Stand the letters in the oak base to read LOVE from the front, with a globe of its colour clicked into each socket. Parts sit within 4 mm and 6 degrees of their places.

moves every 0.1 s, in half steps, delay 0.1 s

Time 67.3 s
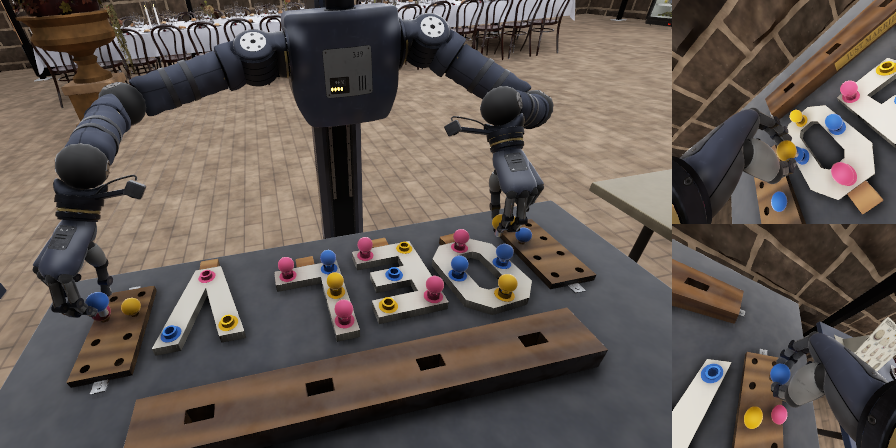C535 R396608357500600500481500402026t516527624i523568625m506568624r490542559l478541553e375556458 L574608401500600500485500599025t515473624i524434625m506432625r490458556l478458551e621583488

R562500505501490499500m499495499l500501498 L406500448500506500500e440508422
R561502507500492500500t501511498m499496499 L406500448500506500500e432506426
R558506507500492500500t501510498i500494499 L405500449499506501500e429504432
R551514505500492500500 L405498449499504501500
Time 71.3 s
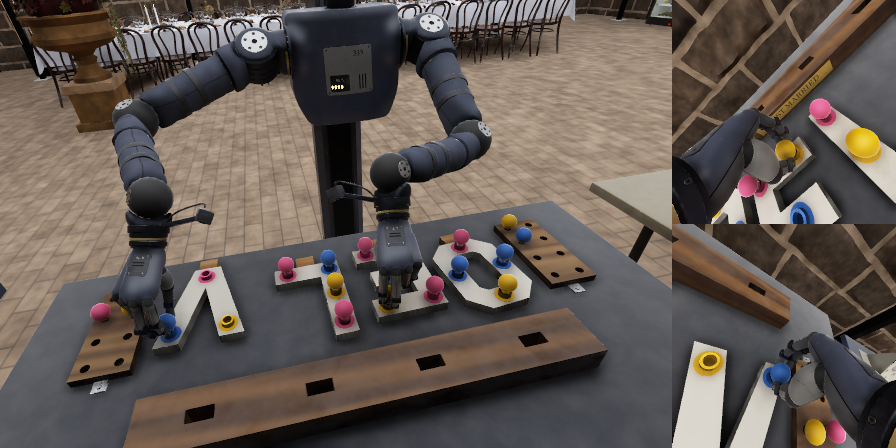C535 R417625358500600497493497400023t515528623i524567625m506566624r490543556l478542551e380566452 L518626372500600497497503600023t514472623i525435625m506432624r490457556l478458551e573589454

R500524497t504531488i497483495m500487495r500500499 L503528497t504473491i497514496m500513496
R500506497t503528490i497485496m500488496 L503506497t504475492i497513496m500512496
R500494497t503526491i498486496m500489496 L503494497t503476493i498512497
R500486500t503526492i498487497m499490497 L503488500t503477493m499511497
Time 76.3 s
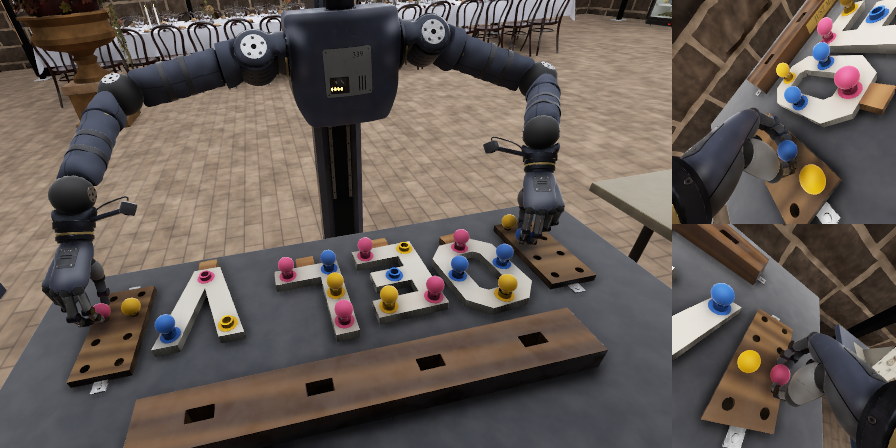C535 R379628369500600500508500400027t515527624i524567626m506569625r490541566l479539559e369554468 L599629418501600500517500599027t515474624i524432625m506432625r490460566l479461559e633572516

Rr500500497 Lt502476492i499512496m500512495r500500497
Rt501507498i499495498r500500497l501501497 Lt502479493i499512497r500500497l501499498
Lt501481494i498511497m499511496l501499498
R500496500i499495499m500496499r500500497 L500496500t501484495i498508498m499509497r500500497l501499498
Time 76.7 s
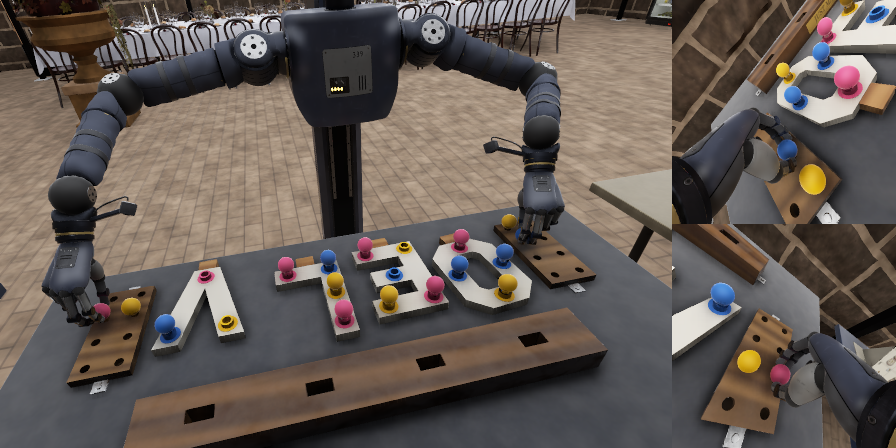C535 R379628369500600500508500400026t515527624i524567626m506568625r490541562l480539556e369554468 L599629418501600500517500599024t515472624i524433625m507432625r490460562l479460556e633572516

R500486500t501509498i499494499r500500497l500500498 L499480501t501487497i499507499m500507498r500500497l500500498
R500472500t501512497i499493498m500495498l500500498 L499458501t501489497i499506499m500506498l500500498
R500454500i499493498r499501497l500500498 L497432500t501490498r499499497l500500498
R503440503t501511498l500501498 L490414495500498500500t501492498i499504499m500505499l500500498
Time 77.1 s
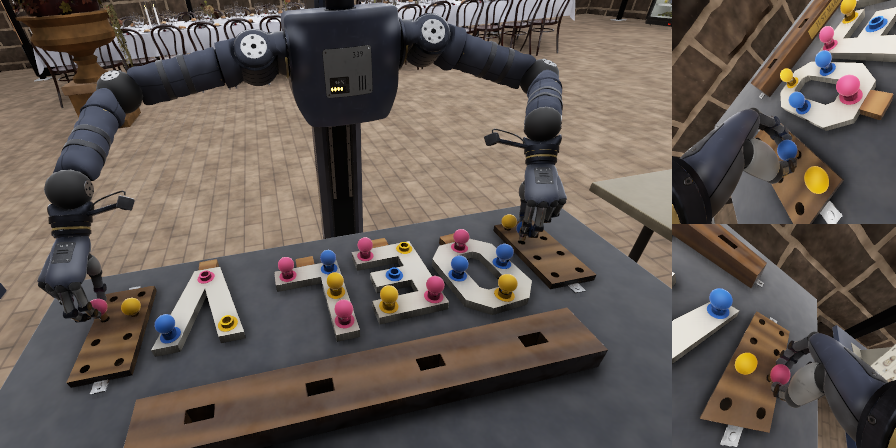C535 R379624369500600500507500400025t515527624i524566625m506568625r491540559l479540553e369552469 L599622418501600500517500599025t515473624i524433625m506432625r491460559l479460553e634570516

R514432509 L460426486t500493499m500504499l500499498
R530436518t501512498r500501499l500501499 L426452476501498501500t500493499r500499499
R547456527500502500500 L407478466t500494499i500503499r500498499
R562480538 L401494463500498500500m500503499
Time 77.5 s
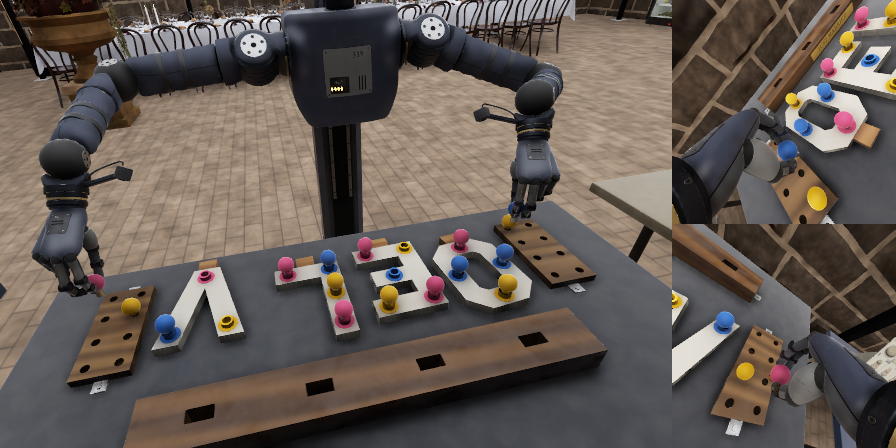C535 R383611371500600499507500400025t515527624i524566625m506567625r490541557l479541551e367547473 L590609416500600500516500599026t515474624i524433625m506432625r490459557l478459551e633571509

R569494545t501509498i500495499m500497499r500501499l500501499 L400500465t501495499i500502500r500499501l500500501
R570498547t500507498i500496499m500498499l500501500 L398500466500498500500r500500502e451534414
R569500545501502499500t500505499i500497500m500499500r500501500l500500501 L398500466l500501502
R570500544t500504499i499498500r500500502l501499502 L400500465500498500500t500496499i499502499m500502499r500501502
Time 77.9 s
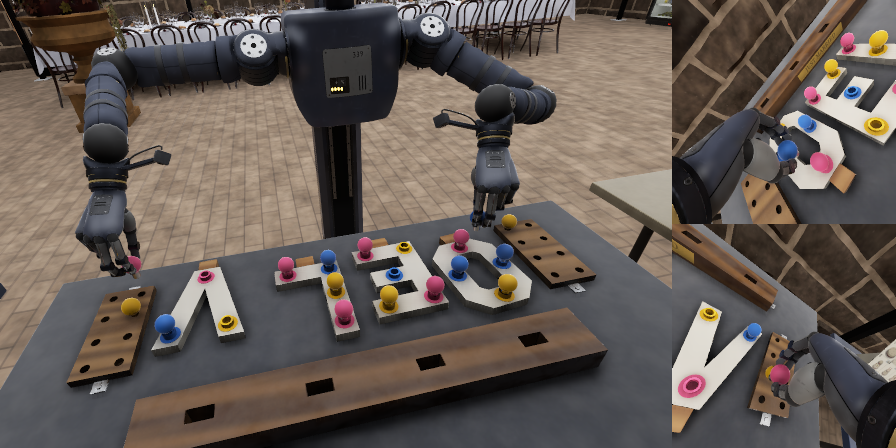C535 R397608380499600499506499400026t515527625i524566625m506568625r490542556l478542551e366542477 L568608408500600500514500599027t515474624i524433626m506432625r490458557l478459552e623580490

R570500544r500499503l501499503 L400500465t500497499l501501502
R570502544t501503499r500499503 L398500466500498500500t500498499i499501499m500501499r500501502
R566512542500502500500r500499503l500499502 L398500466t500494499i500502500m500502500l501500502
R558522536t501502500m500499500l500499502 L401502466497498500500t500490498i500504499m500504499l500500501
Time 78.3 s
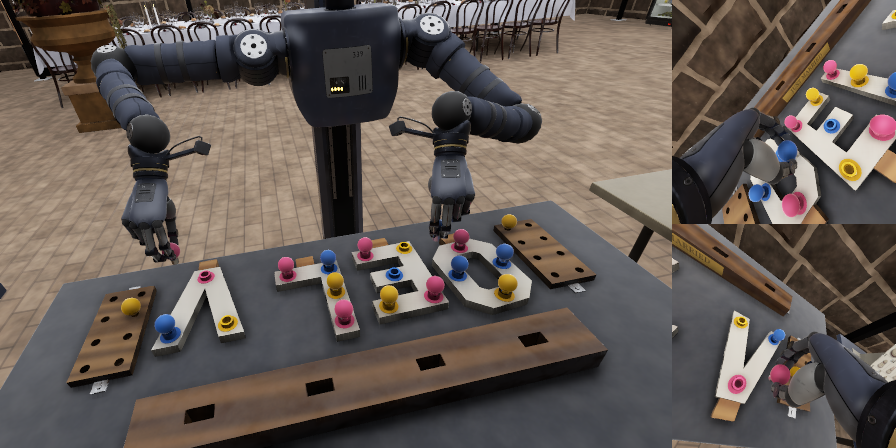C535 R415609391500600500505500400027t515526624i524567626m506568625r490542559l479541554e366540478 L542608399500600501513499599028t515475624i524433625m506432625r490459560l479460554e608586473

R539532524t501505499i500496499m500498499 L413518471t501484496i499507498m500508498r500499499l500499499
R521538514501500499500t501508499m500497499r500500499l500501500 L429532476500498500500t501483496i499509498m500509497r500499497l500500498e445510469
R508532506r500501498l500501498 L460540486t501485496i499508498l500499498
R503522503i499496499 L485538495t501487497i499507499m500507498r500499497l500499498
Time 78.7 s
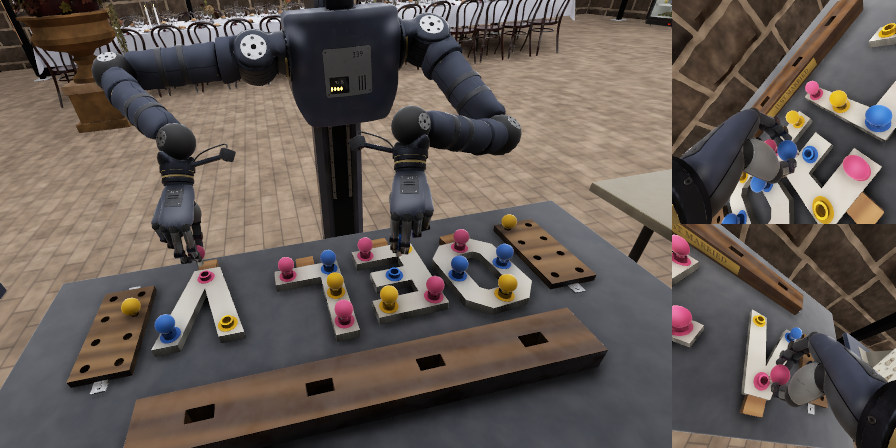C535 R422616396500600500504500400026t515526624i524566626m506568625r490541560l478540555e366544476 L525613393501600500511500599025t515473624i524433625m506433625r490458559l478459553e592588462

R501512501t500506498 L499528501499500501500t501490498i499505499m500506498l500499498
R500506500t500504499i499497499m500498500 L501514501t501492498i499504499m500505498
Rt500503499m500499500r500499501l501500501 Lt501494499i499503499m500504499
L500502500t501495499i499502499m500503499r499500501l501500501
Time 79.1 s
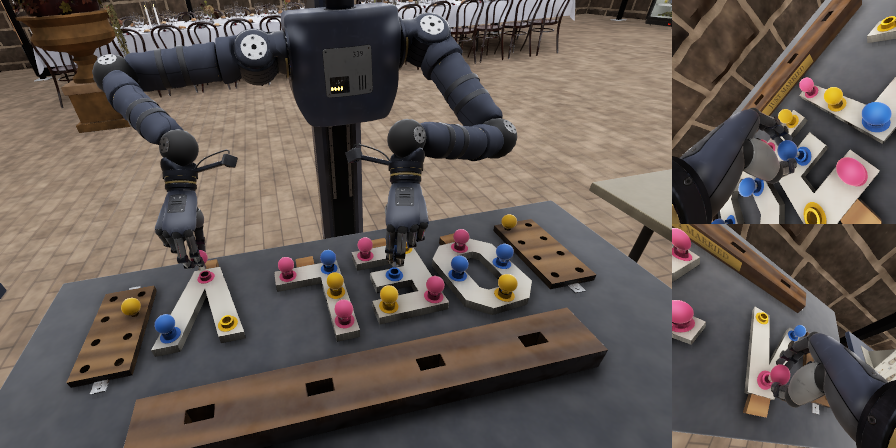C535 R422619396500600500504500400026t515526624i524566625m506568625r490542559l478541553e366545475 L524618393500600500511500599026t515474624i524434625m506433625r490457556l478458551e591590463

Rt500506499m500498499 Lt500496499m500502499r500501502l501501502
Rt501507498 Lt500496499i499501500r500501503
Rt501509498i500496499m500497499r499501499l500500499 Lt500495499i500502500l500501502
Rr499501498 Lt501491498i499504499m500504499l500500501
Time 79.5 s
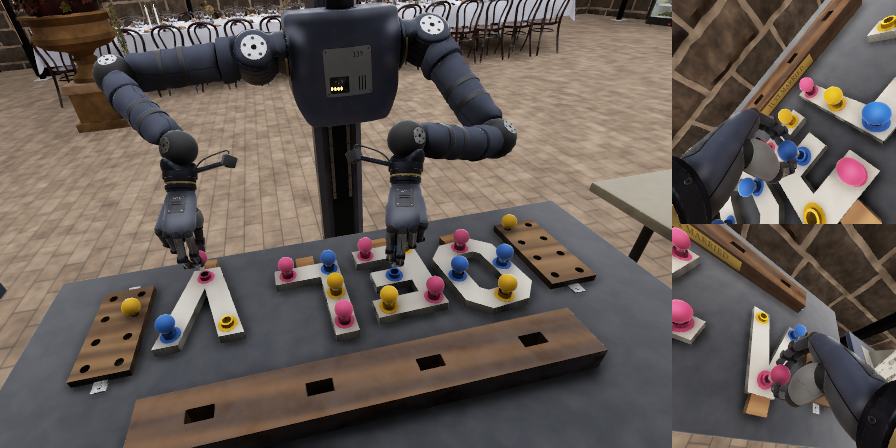C535 R422619396500600500504500400026t515526624i524566625m506568625r490541560l479541554e366545475 L524619393500600500511500599027t515475624i524433625m506432625r490458558l479459553e591591463

R501504499t501510498i499494499m500495499l500501498 L500504500t501489497i499506498m500506498r500499499l500500499
R503512500t501511498r500501498l500501498 L500514500t501489498i499505499r500499498l500499498
R503518500r500501498 L500520500r500499497
R501518501t501509498m500496498r500501498 L500518500t501488497i499506499m500506498l500499498
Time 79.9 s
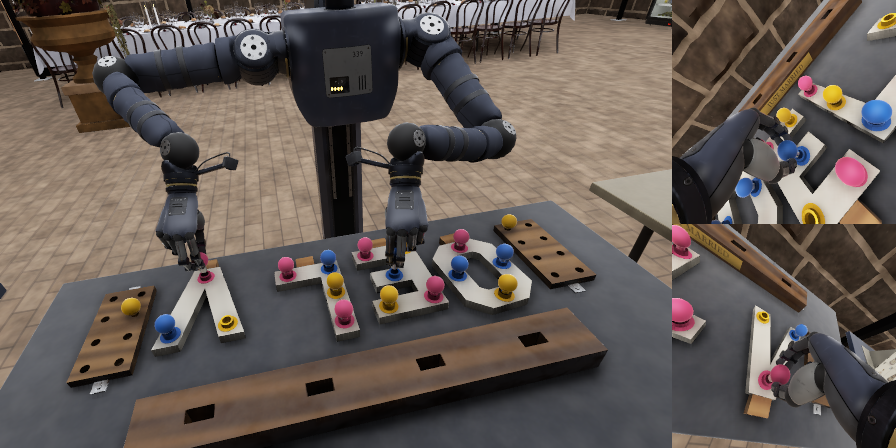C535 R422620396500600500505500400025t515527624i524566626m506568625r490542558l478541552e367546475 L524620393500600500511500599026t515474624i524433625m506433625r490458558l478459553e591591463

R500514500t501506499i500496499m500497499 L500514500t500489497
R500512500t500505499i500497499m500498499r500500501 L500512500t500492498i499504499m500504499
R500508500t500504499r500499502l501499501 L501508501t500494499i500503499
Rt500503499i499498499m500499499r500499503l501499502 Lm500503499l501500501
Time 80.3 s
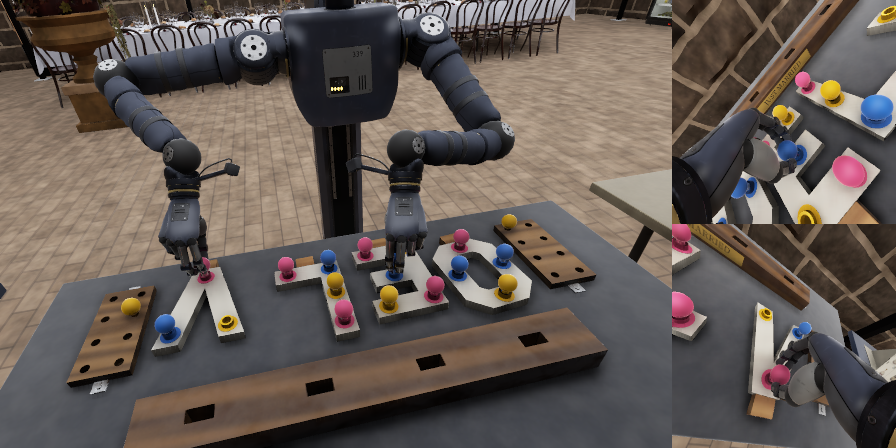C535 R422623396500600500505500400026t515526624i524566625m506568625r490543557l478542552e367547474 L524624393500600500511500599026t515474624i524433625m506433625r490457556l478458551e591592464

Ri499498500m500499500r500499503l501499503 Lt500494499r499500501
Rt501504499r500499503l500499503 Ll501501502
Rt501509498i500496499m500497499 Lt501494499i499502500r500501502
R500502500t502520495i499490497m500491497 L500504500t502483495i498508498m500508497r500501502l500501502
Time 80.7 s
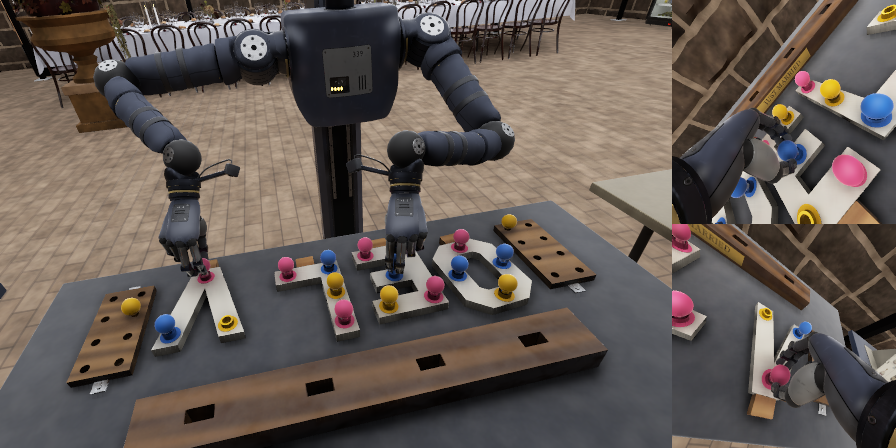C535 R422624396500600500504500400027t515526624i524567626m506568625r490541560l479540555e367547474 L524624393500600500511500599026t515474624i524433625m506433625r490457557l479458552e591593465

R500510500499500501500t504535486i498482494m499483493r500500499l500500499 L500510500t504468487i498516495m499516493
R501518501t506546476i496475490m499477489r500501497l501501498 L500518500t506455477i497523491m499523489r500500499l500499500
R501522501i496477491m499479490 L500524500i497524491r500499498l500499498
R500532500t506544478r500501497l501501498 L500532500i496524491
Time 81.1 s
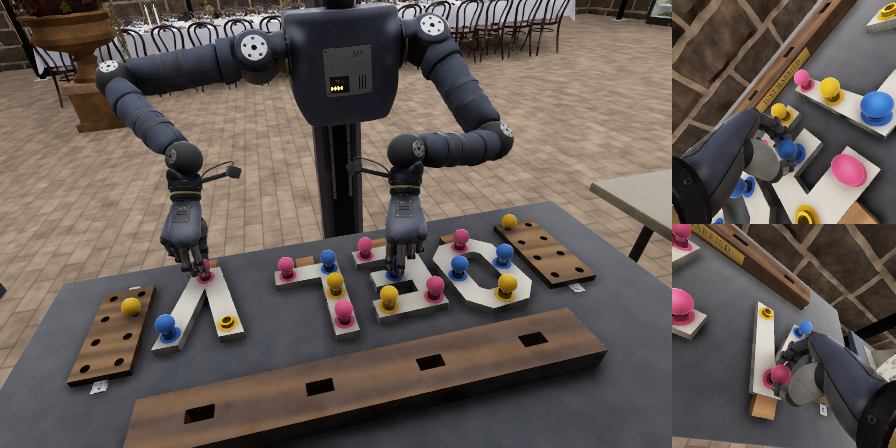C535 R422625396499600498505498400023t514528624i523565625m505567624r490542559l478540554e367548473 L524625393500600499511501599023t515471624i525434625m506434624r490458558l478459553e591593465

R497538500t507541480i498478492m500480491r500501497l500501498 L500540497t505459479i495523491r500499498
R496542498t506539481i499479492m501481492 L500542497t505461481i495521492m500520491l500500499
Rt505536484i499481493m501483493l500501498 L500542497t504463483i496519493m500519492
Rt505534486i498482494m501484494 Lt504465485i497519494m500518493
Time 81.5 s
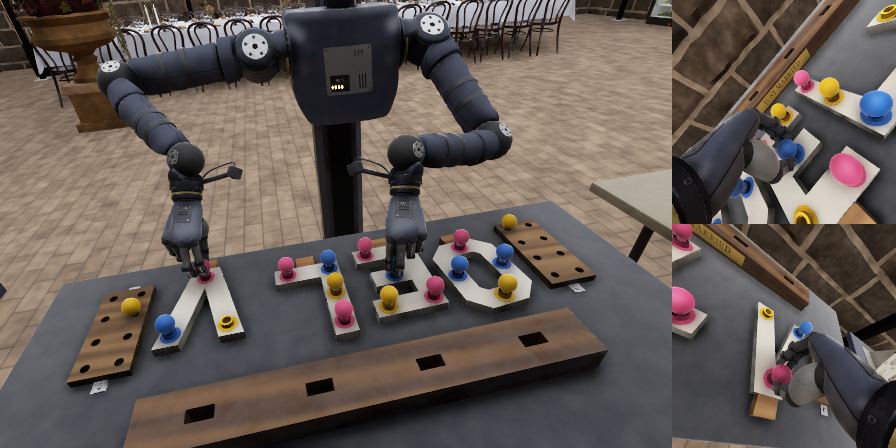C535 R422625396499600497505497400022t515528624i524565625m505567624r490543557l478542552e367549473 L524625393499600497511503599023t515471623i524434625m506433624r490457556l478458551e590594466

Rt504533486i497483494m500485494 Lt504465485i497518494
Rt504533487 Lt504466485m499517493
R499530499t504528490i498486496m500487496 L500532497507500499500t503471489i497515495m499515495
R499514499t503526492i499487497m501489497 L500514497t503474491i497513496m500513496
R499500499t503524493i499488497 L500500497t503476492m500512496
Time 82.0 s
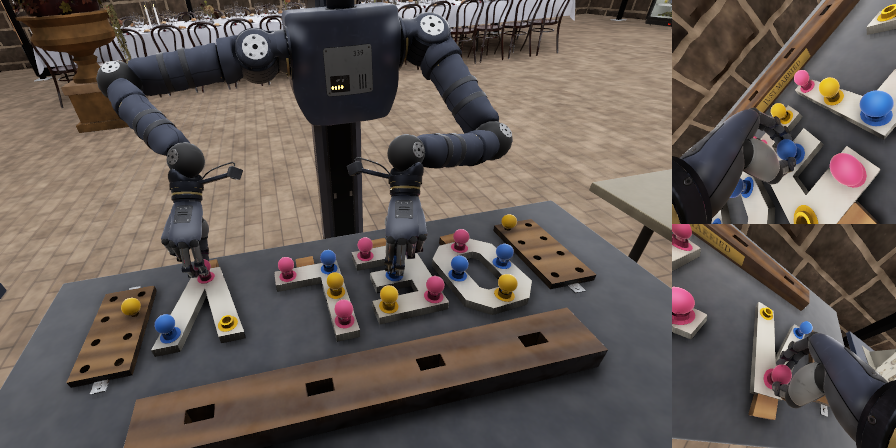C535 R422625396499600497504497400023t514528623i523565625m505567624r490543556l478542551e367549473 L524625393499600498511502599023t515472623i525434625m506433624r490457556l478459551e590594466

R499492499t503523493m500490497 L501492499t503477493i498512497
R500488500t502521494i498490497m500491497 L500486500t502477493i498511497m500511496e505488493
R500486500t501518495i498492497m500493497 L500484500t502478493i498510497m500510496
Rt501515496i499493498m500493498 Lt502480494i498510497m500510497
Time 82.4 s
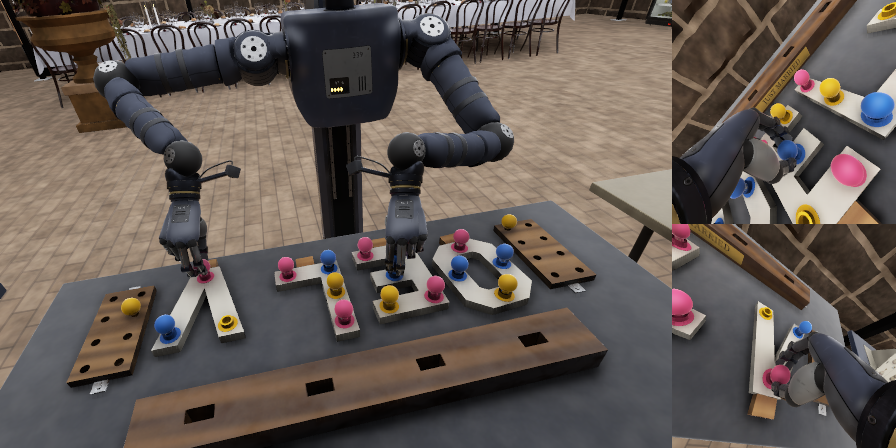C535 R422624395499600500504500400024t515528624i524565626m506567625r490543556l478542551e367548474 L524624393500600500511500599024t515472624i524434625m506434625r490457556l478459551e591593465

Rt501514496m500494498 Lt502481495i498509498m500509497
Rt501516496i499491498m500492498 Lt502480494
Rt501517495i498491497m500491497
Rt501518495i498490497 L501498501t501482494
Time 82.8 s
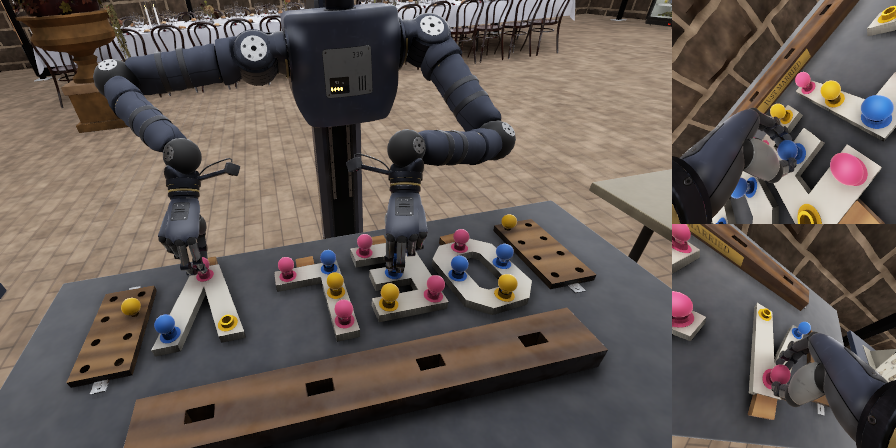C535 R422623396499600500504500400024t515528624i524566626m506568625r490543556l478542551e367547474 L524623393500600500511500599024t515472624i524433626m505433625r490457556l478459551e591592464

Lt501483495
Rt502517495i499491497
hold
hold
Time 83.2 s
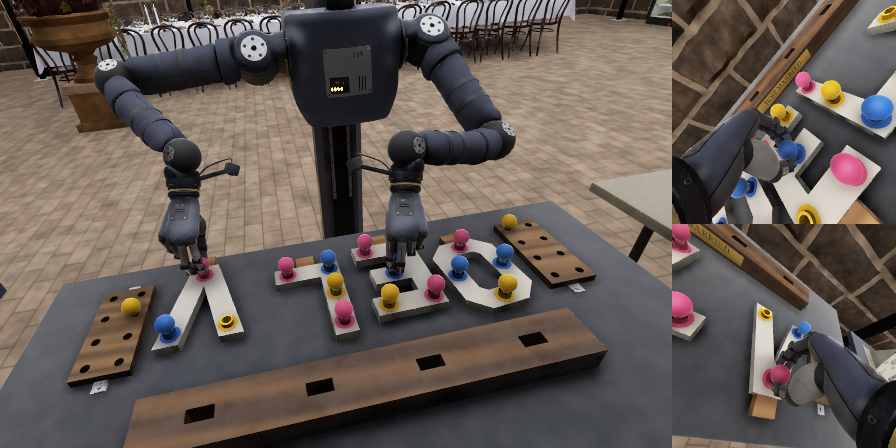C535 R422623395499600500504500400024t515528624i524566625m506567625r490543556l478542551e367547474 L524623393500600500511500599024t515472624i524433626m505433625r490457556l478459551e591592464

hold
R501498501t501519494i498490497m500491496
Rm499490496
R501502501t501510498i499495499m500495499 L500502500t501491498i499504499m500505499
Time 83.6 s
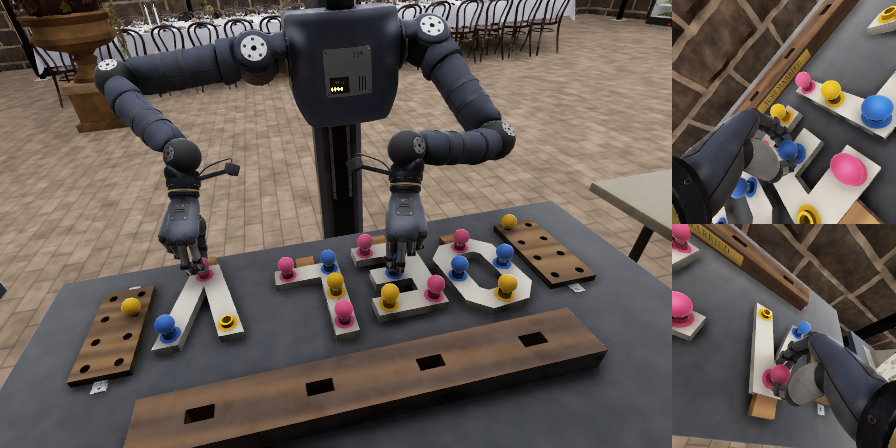C535 R422623396499600500504500400024t515528624i524566625m506567625r490543556l478542551e367547474 L524623393500600500511500599024t515473624i524433626m505433625r490457556l478459551e591592464

R500510500t501500500i501500500m500500501 L500508500t501500500i500501500m500501500
R500514500t500498500i500502500m501502500 L500510503t500501500i500498500m500498500
Rt500498500i500503500m500503500 Lt500502500i500497500m500497500
R499496501t500497500i500504500m500504500 L501490501t500503500i500496500m500496500
